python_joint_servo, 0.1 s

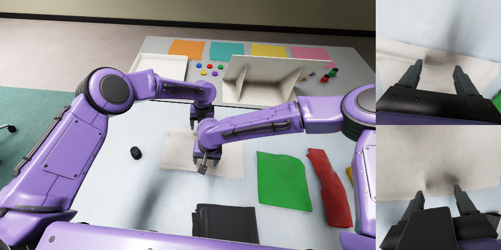R joints 104 18 55 110 -68 -68 105, 397 -36 57, 0 -1 -100, 0 -100 1, 68. L joints 104 -6 41 63 -28 -64 -114, 560 -11 64, 0 -4 -100, 2 -100 4, 69. Torso joints 717. Base. Head 6 54. Camera 122 7 683, 58 6 -81, 10 -100 0
right.servo_j([1.818, 0.316, 0.962, 1.913, -1.187, -1.183, 1.830])
right.gripper.move(0.068)
left.servo_j([1.821, -0.097, 0.709, 1.098, -0.492, -1.121, -1.988])
left.gripper.move(0.069)
torso.move(0.717)
base.move(0.000, 0.000, 0.000)
head.move(0.100, 0.950)

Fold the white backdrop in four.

right.servo_j([1.757, 0.277, 0.947, 1.878, -1.252, -1.145, 1.852])
right.gripper.move(0.069)
left.servo_j([1.724, -0.180, 0.685, 0.966, -0.497, -1.155, -1.993])
